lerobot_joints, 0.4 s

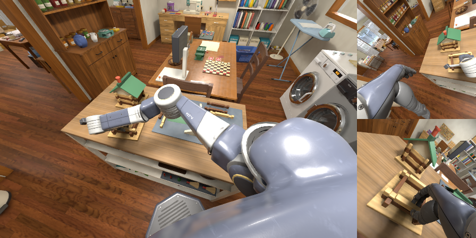R joints -15 81 -105 48 54 -81 109, 595 55 71, 4 -1 -100, 81 -59 4, 11, tips 15 33 124, 24 59 125, 6 59 125, -10 43 56, -22 42 51. L joints 61 94 -41 97 78 -107 30, 465 307 427, 0 0 -100, -100 0 0, 96, tips 15 12 123, 21 -106 124, 4 -106 125, -13 -107 122, -28 -104 102. Torso joints 631. Base. Head -28 51. Camera 101 -34 646, 55 -30 -78, -47 -88 0
{"right_j1.pos": -14.5, "right_j2.pos": 80.5, "right_j3.pos": -105.2, "right_j4.pos": 48.0, "right_j5.pos": 53.6, "right_j6.pos": -81.3, "right_j7.pos": 109.0, "right_grip.pos": 11, "right_thumb_x.pos": 14.7, "right_thumb_y.pos": 33.1, "right_thumb_z.pos": 124.2, "right_index_x.pos": 24.1, "right_index_y.pos": 59.1, "right_index_z.pos": 125.1, "right_middle_x.pos": 5.9, "right_middle_y.pos": 59.2, "right_middle_z.pos": 125.2, "right_ring_x.pos": -9.9, "right_ring_y.pos": 43.1, "right_ring_z.pos": 55.8, "right_little_x.pos": -21.9, "right_little_y.pos": 41.7, "right_little_z.pos": 50.5, "left_j1.pos": 61.0, "left_j2.pos": 94.3, "left_j3.pos": -41.2, "left_j4.pos": 97.3, "left_j5.pos": 78.3, "left_j6.pos": -107.2, "left_j7.pos": 29.9, "left_grip.pos": 100, "left_thumb_x.pos": 15.1, "left_thumb_y.pos": 12.0, "left_thumb_z.pos": 123.1, "left_index_x.pos": 21.1, "left_index_y.pos": -105.7, "left_index_z.pos": 124.2, "left_middle_x.pos": 4.0, "left_middle_y.pos": -106.2, "left_middle_z.pos": 125.3, "left_ring_x.pos": -12.5, "left_ring_y.pos": -106.9, "left_ring_z.pos": 121.6, "left_little_x.pos": -28.1, "left_little_y.pos": -104.4, "left_little_z.pos": 102.2, "t1.pos": 631.0, "forward.pos": 0.0, "left.pos": 0.0, "turn_left.pos": 0.0, "pan.pos": -28.2, "tilt.pos": 51.3}

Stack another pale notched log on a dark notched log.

{"right_j1.pos": -14.9, "right_j2.pos": 79.9, "right_j3.pos": -105.3, "right_j4.pos": 47.2, "right_j5.pos": 53.4, "right_j6.pos": -80.8, "right_j7.pos": 109.0, "right_grip.pos": 8, "right_thumb_x.pos": 14.7, "right_thumb_y.pos": 32.1, "right_thumb_z.pos": 124.2, "right_index_x.pos": 24.1, "right_index_y.pos": 58.0, "right_index_z.pos": 125.1, "right_middle_x.pos": 5.9, "right_middle_y.pos": 58.2, "right_middle_z.pos": 125.2, "right_ring_x.pos": -10.1, "right_ring_y.pos": 43.3, "right_ring_z.pos": 55.7, "right_little_x.pos": -21.1, "right_little_y.pos": 40.9, "right_little_z.pos": 51.2, "left_j1.pos": 61.0, "left_j2.pos": 94.3, "left_j3.pos": -41.2, "left_j4.pos": 97.2, "left_j5.pos": 78.2, "left_j6.pos": -107.1, "left_j7.pos": 29.9, "left_grip.pos": 100, "left_thumb_x.pos": 15.1, "left_thumb_y.pos": 12.0, "left_thumb_z.pos": 123.1, "left_index_x.pos": 21.1, "left_index_y.pos": -105.7, "left_index_z.pos": 124.2, "left_middle_x.pos": 4.0, "left_middle_y.pos": -106.2, "left_middle_z.pos": 125.3, "left_ring_x.pos": -12.5, "left_ring_y.pos": -106.9, "left_ring_z.pos": 121.6, "left_little_x.pos": -28.1, "left_little_y.pos": -104.4, "left_little_z.pos": 102.2, "t1.pos": 630.9, "forward.pos": -0.1, "left.pos": 0.1, "turn_left.pos": 0.0, "pan.pos": -28.1, "tilt.pos": 51.2}
